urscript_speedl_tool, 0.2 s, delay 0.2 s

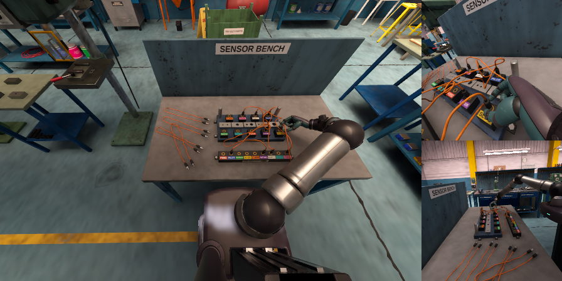R 434 678 523, -77 61 -20, -27 -3 96, 9, tips 15 29 124, 16 64 125, 6 43 66, -10 42 59, -22 41 54. Base. Head 0 57. Camera 763, 0 84 54, 100 0 0

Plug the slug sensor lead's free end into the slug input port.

speedl(in_tool([0.083, -0.012, -0.157, 0.00, -0.50, 0.05]), a=5)
rq_move(228)
set_thumb([0.000, 0.000, 0.000])
set_index([0.000, 0.000, 0.000])
set_middle([0.000, -0.005, 0.002])
set_ring([0.000, -0.002, 0.009])
set_little([0.001, -0.002, 0.005])
set_base([0.000, 0.000, 0.00])
set_head([0.00, 0.00])
